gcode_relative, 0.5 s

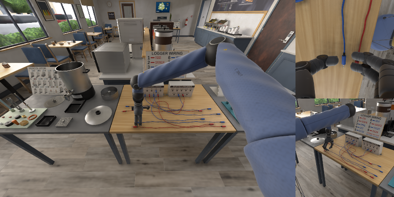R 672 74 26, -9 4 -100, -100 -3 9, 29, tips 0 -26 159, 15 25 160, -15 25 160. Base. Camera 142 -3 710, 77 0 -64, 0 -100 0

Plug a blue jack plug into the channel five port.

G91 G1 X-1.1 Y-0.6 Z-18.8 A0.0 B0.4 C0.9 S19.6
M100 (thumb) 0.0 0.6 -0.2
M100 (index) 0.0 -0.4 0.3
M100 (middle) 0.0 -0.2 0.3
